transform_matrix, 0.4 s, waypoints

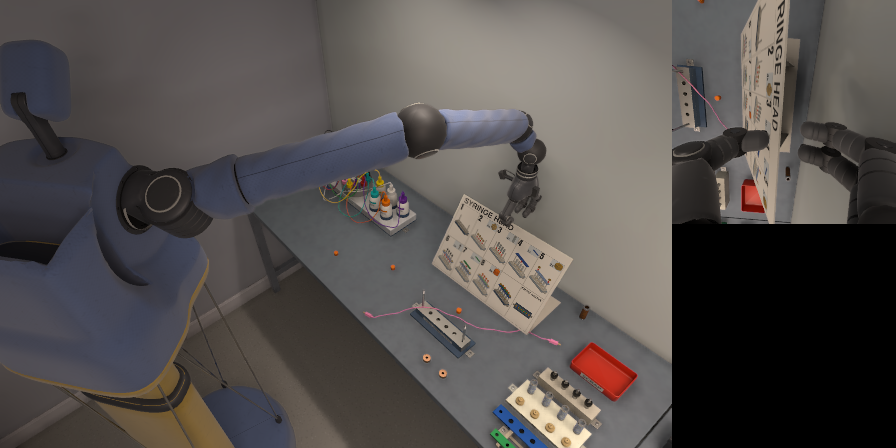R 593 -1045 287, -1 1 -100, 79 -61 -1, 34, tips 0 -29 158, 15 28 160, -15 28 160. Base. Camera -585 -845 1402, 67 24 -70, 23 -97 -10
matrix: 0.608 0.794 -0.007 0.593 0.794 -0.608 0.009 -1.045 0.003 -0.011 -1.000 0.287; gripper: 0.034; thumb: 0.000 -0.029 0.158; index: 0.015 0.028 0.160; middle: -0.015 0.028 0.160
base: 0.000 0.000 0.000

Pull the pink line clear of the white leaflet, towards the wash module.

matrix: 0.610 0.792 -0.005 0.594 0.792 -0.610 0.006 -1.046 0.002 -0.007 -1.000 0.285; gripper: 0.035; thumb: 0.000 -0.030 0.159
